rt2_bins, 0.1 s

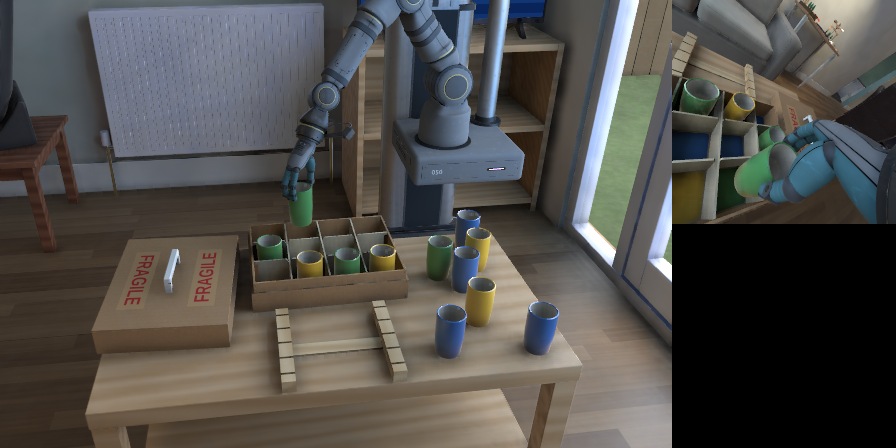R 312 -400 623, 0 0 -100, 73 -69 0, 46, tips 13 9 105, 18 68 105, 3 68 105. Base. Camera 1572 -478 1256, -86 11 -49, 12 99 0

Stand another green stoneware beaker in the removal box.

0 128 128 128 128 128 128 155 128 128 128 128 128 128 128 128 128 128 128 128
